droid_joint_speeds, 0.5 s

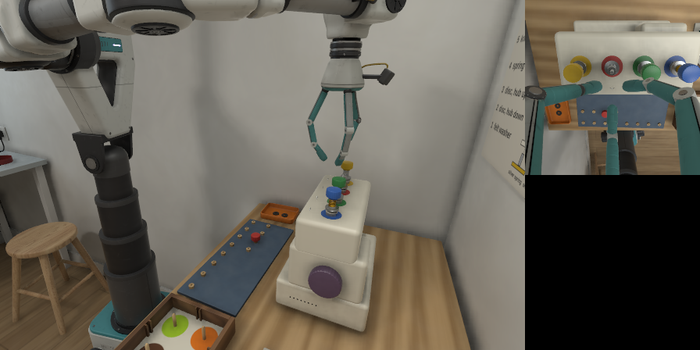R joints 98 22 -95 62 -84 91 -8, 645 -58 313, 1 0 -100, -66 -75 0, 32, tips 0 -23 199, 19 11 200, -19 11 199. Torso joints 420. Base. Camera 615 -671 500, -20 91 -36, 98 22 1

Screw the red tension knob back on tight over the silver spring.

[-0.14, 0.14, -0.05, 0.66, -0.12, -0.18, 0.52, 0.80, 0.000, 0.000, 0.000, 0.000, 0.000, 0.000, 0.000, 0.000, 0.000, 0.000, 0.000, 0.000, 0.000]
